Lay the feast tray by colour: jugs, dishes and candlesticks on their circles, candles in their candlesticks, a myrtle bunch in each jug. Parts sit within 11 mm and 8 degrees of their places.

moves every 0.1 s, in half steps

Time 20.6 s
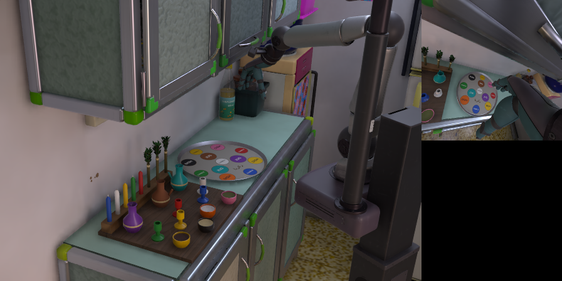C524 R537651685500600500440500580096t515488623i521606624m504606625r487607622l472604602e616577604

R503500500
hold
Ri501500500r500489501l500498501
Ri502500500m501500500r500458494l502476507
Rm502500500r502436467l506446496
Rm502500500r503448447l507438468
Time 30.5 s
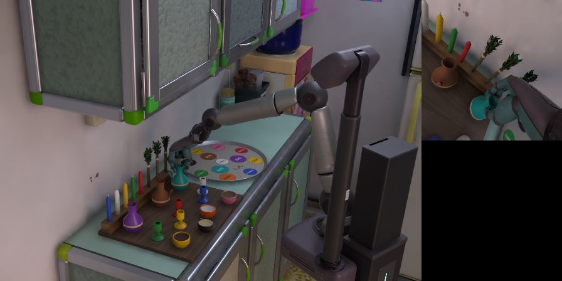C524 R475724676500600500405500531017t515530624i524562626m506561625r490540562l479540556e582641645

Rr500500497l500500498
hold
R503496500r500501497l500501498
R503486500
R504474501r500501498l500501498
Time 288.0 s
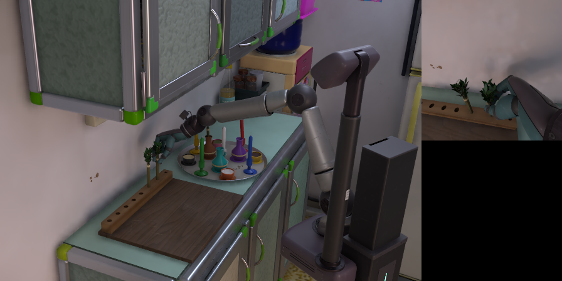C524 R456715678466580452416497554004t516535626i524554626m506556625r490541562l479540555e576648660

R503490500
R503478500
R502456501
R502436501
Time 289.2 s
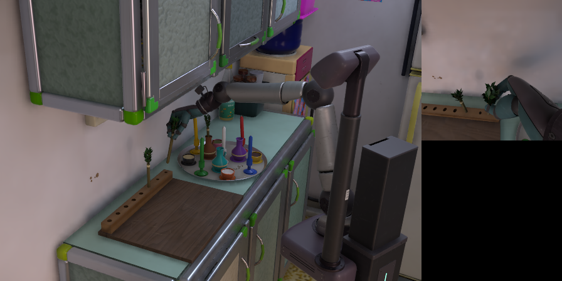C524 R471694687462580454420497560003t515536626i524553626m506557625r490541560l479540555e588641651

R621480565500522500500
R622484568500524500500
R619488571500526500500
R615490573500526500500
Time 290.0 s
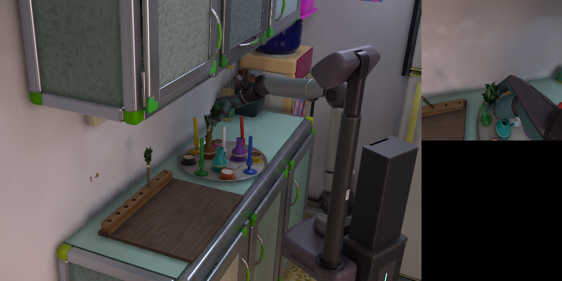C524 R505690711451581467440496580003t515536626i524553626m506557625r490541560l479540555e602635638

R584496597500526500500
R585498600500526500500
R583498599500524500500
R582500600500522500500
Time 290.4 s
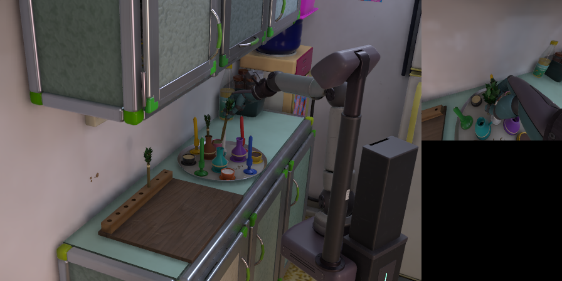C524 R520690730446580475454496589003t515536626i524553626m506557625r490541560l479540555e603636641

R575500593500518500500
R566500581500514500500
R553502563500510500500
R540502546
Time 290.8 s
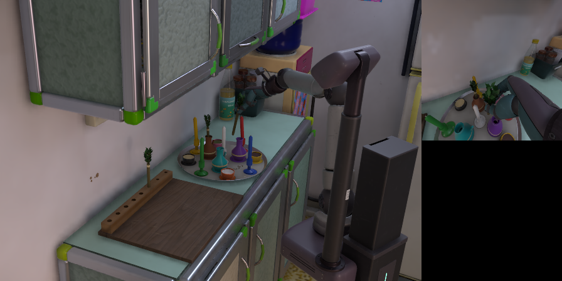C524 R531690743444580479461497592003t515536626i524553626m506557625r490541560l479540555e604637647

R525502529
R515502517
hold
R504500501
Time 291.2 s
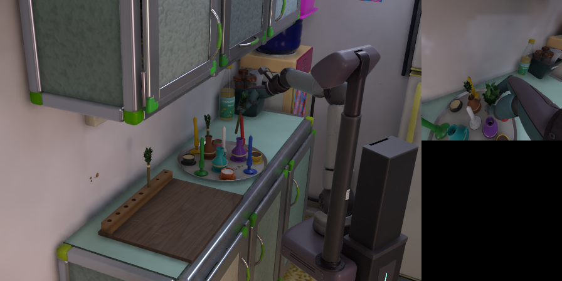C524 R533691746444580480462497592003t515536626i524553626m506557625r490541560l479540555e604638650

hold
hold
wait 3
R501498498498500496500
R500500497492500484500
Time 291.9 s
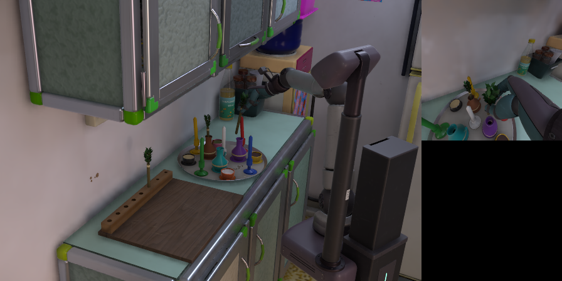C524 R534691746445581479462498592003t515536626i524553626m506557625r490541560l479540555e604638650

R498504499487500475500
R498506499487500475500
R500508500489502481500
R501510498
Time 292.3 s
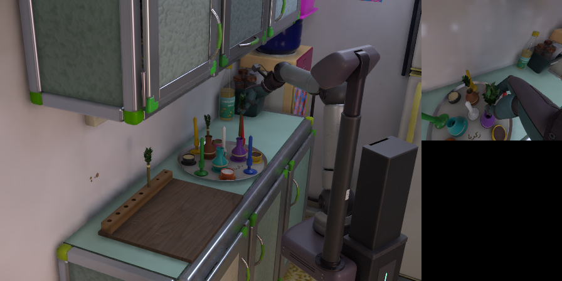C524 R533692746456586473463509592003t515536626i524553626m506557625r490541560l479540555e601639653

R501518498
R501528498
R501540498
R501554498
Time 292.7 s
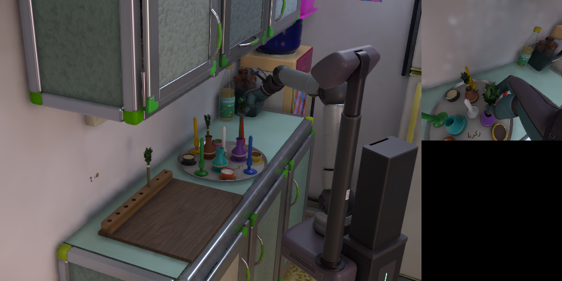C524 R533698746456586473463510592003t515536626i524553626m506557625r490541560l479540555e601640654

R504568498
R504578498
R501578498
R499564502498498499500
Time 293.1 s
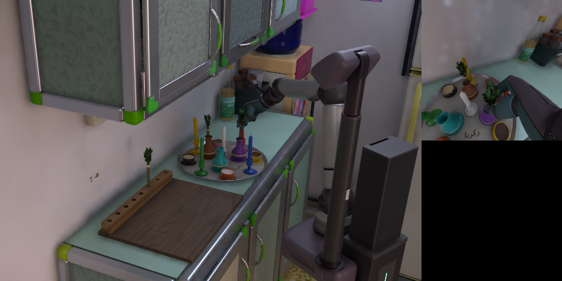C524 R534709746456586473463510592003t515536626i524553626m506557625r490541560l479540555e601641656

R498546503494498498500
R499528504
R499518504494500498500
hold
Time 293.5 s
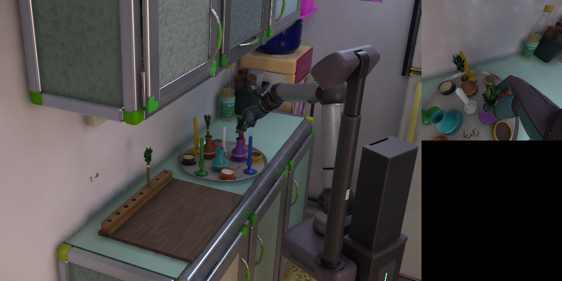C524 R533716747458585470462513592003t515536626i524553626m506557625r490541560l479540555e600642660

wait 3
R501500498
R501502498
R501504498
R501504498
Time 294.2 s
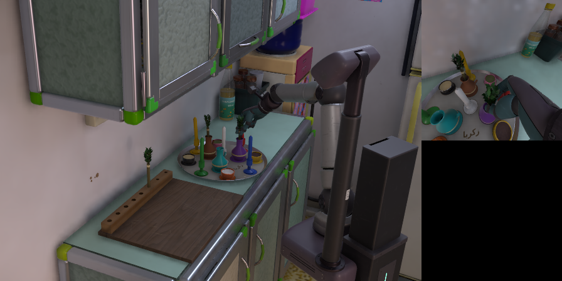C524 R533716747458585469462514592003t515536626i524553626m506557625r490541560l479540555e600643660

R501504498
hold
R501506498t500504499i499499500m500499500
Rt500499500i500501500m500501500
Rt500497500i500502500m500503500
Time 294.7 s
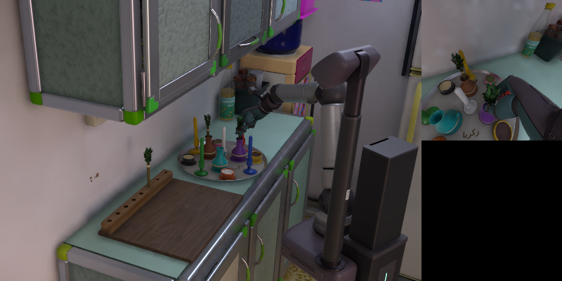C524 R533717747458585470462514592004t515536626i524553626m506557625r490541560l479540555e600643661

Rt500496500i500504500m500505500
Rt500494499i501509499m500507500r500500502l500500501
Rt500497499i500507499m500504500r500499503l500499502
Rt500499499m500499500r500498503l500499503
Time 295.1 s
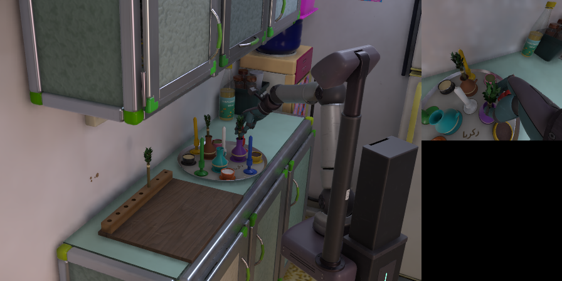C524 R533718747458585469462514592016t515531625i525560625m506563625r490541562l479540556e600643661

Rt500502499i499501500r500499503
Rt500502500l500500502
Rr500500502
Rl500500501
Rt500499500i500501500m500502500
R501496498t500491500i500509500m500510500
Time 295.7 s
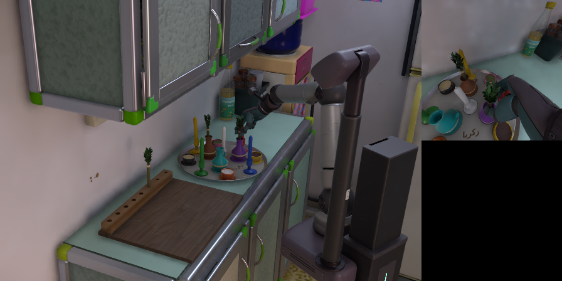C524 R533717747458585469462514592013t515533625i524561625m506561625r490540566l479539559e600643661

R501494498
hold
hold
R503496500
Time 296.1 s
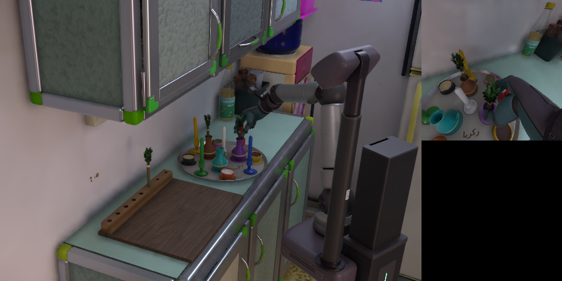C524 R533717747458585469462514592031t515524625i524570625m506570625r490540566l479539559e600643661

hold
hold
hold
R504498498
R512494501
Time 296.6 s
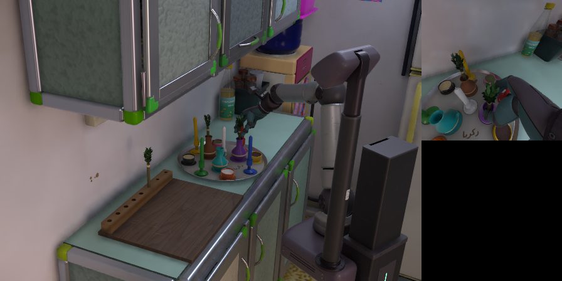C524 R533717747458585469462514592031t515524625i524570625m506571625r490540566l479539559e600643660

R521488506
R531480512
R540474513
R550468510
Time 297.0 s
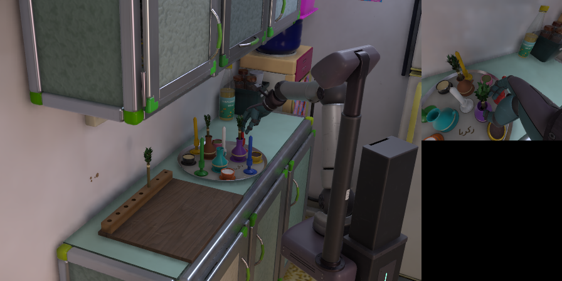C524 R538714749458585469462514592031t515524625i524570625m506571625r490540566l479539559e601643660

R554464501
R553458480502502501500
R544456456502504501500t500502500
R523458430502506501500t500506499i500498500m500498500r500501499l500500499
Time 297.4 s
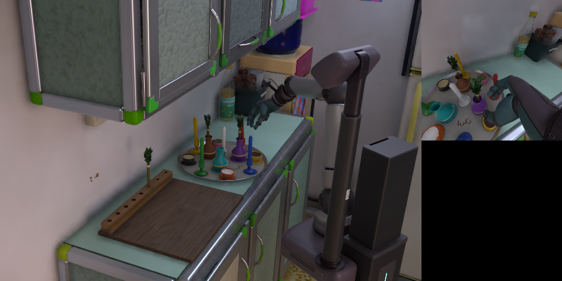C524 R547707745457585471464513592031t515525625i524570625m506571625r490540566l479539559e604640655

R498462413502506501500t500502500i500501500m500499500r499500500l501500500
R468468400503508502500t500505499i500498500m500498500r500500499l500500499
R441476392505508504500t500498500r500500501l500500501
R420484391505510504500
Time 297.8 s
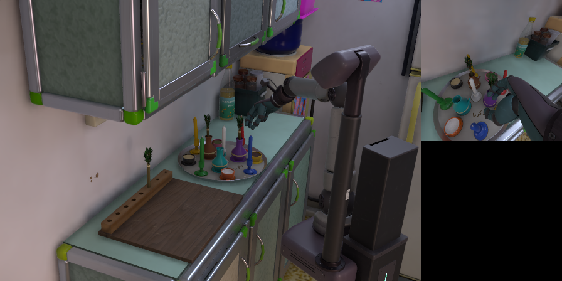C524 R541702729454585475468511594026t515528624i524568625m506569625r490540565l478539559e605635638

R409492395505510504500m500499500
R404498401505512504500
R399502405506512505500
R396506408506512505500
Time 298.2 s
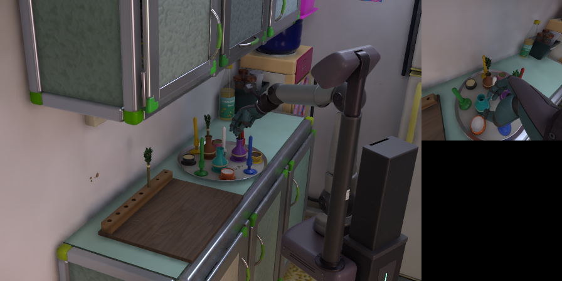C524 R524702713451585481474507596027t515526624i524568625m506568625r490540566l478539560e605634627

R394510411505512506500
R393512413505514506500
R393514413505514506500
R391514412505514506500
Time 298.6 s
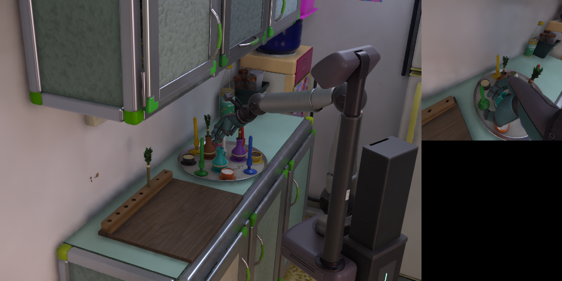C524 R505704699448584487482504598027t515526624i524568625m506568625r490540566l478539560e605634625

R393514413505514506500
R393514413505514506500
R393512413505514506500
R392512415505512506500
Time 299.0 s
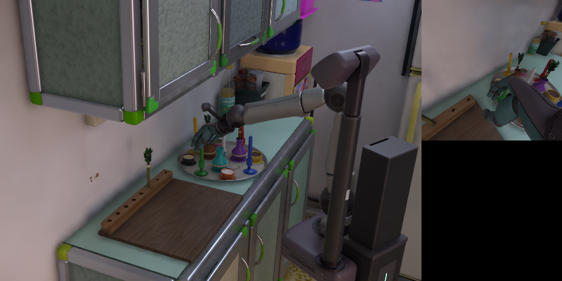C524 R487707684444583493489500599027t515526624i524568625m506568625r490540566l478539560e600634630

R393512416506512505500
R396512418506510505500
R401510422504510505500
R412510430504508505500
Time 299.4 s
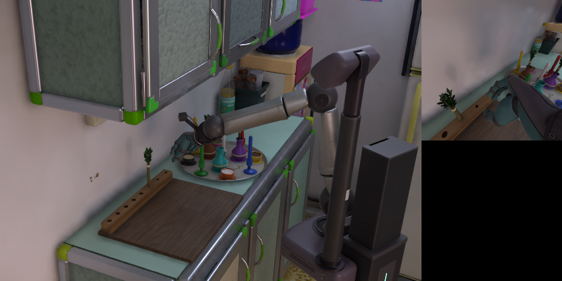C524 R469709671442582499495497600027t515526624i524568625m506568625r490540566l478539560e587637635

R428508442502506504500
R447508457
R465504470
R481504483
